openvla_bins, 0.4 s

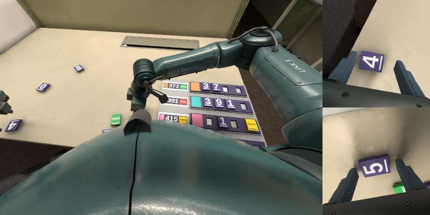R -103 6 500, -26 50 82, -5 85 -53, 68. L -607 46 439, -46 52 72, -13 -84 52, 68. Base. Head -8 58. Camera 448, 0 -53 -85

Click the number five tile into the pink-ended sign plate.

128 128 129 128 128 128 64 128 128 128 128 128 128 157 128 128 128 128 128
